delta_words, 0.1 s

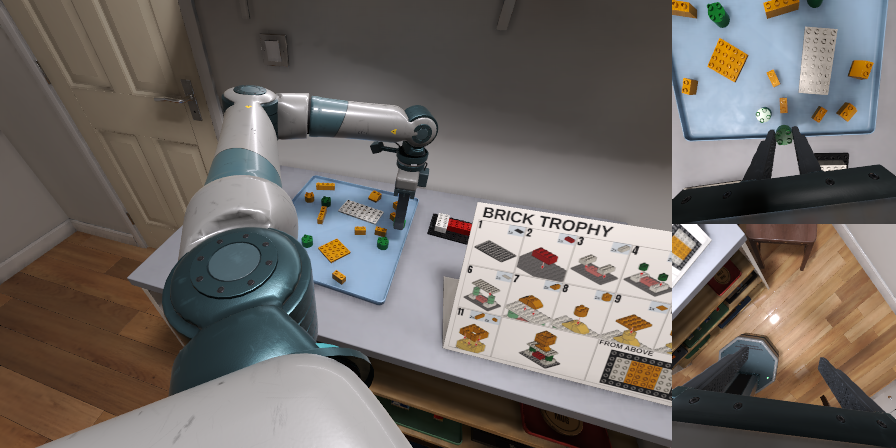R 464 345 -197, 0 100 0, 38 0 -93, 128. L 170 519 606, -1 100 -1, 29 1 96, 30. Base. Head 68 41. Camera 592, 0 66 75, 100 0 0

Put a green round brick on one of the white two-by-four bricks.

R right 0 tipaway 0 L right 60 up 5 away 24 cw 2 close 10 B500500500
